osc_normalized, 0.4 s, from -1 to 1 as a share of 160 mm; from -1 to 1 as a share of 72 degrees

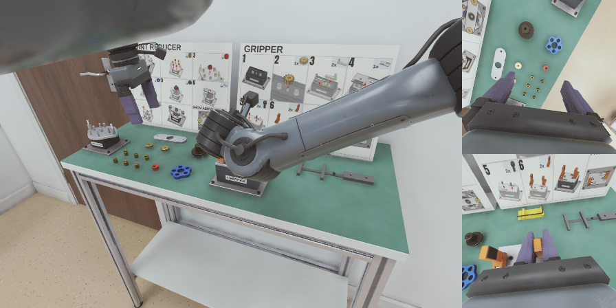R 480 -14 96, 81 -4 -59, 0 -100 7, 18. L 458 291 169, 4 -13 -99, -97 -24 -1, 94. Base. Camera -35 -183 415, 77 36 -52, 39 -92 -5

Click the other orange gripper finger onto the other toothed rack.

[-0.003, 0.000, -0.033, 0.000, 0.000, 0.000, 1.00, 0.000, 0.000, 0.000, 0.000, 0.000, 0.000, -1.00, 0.000, 0.000, 0.000]
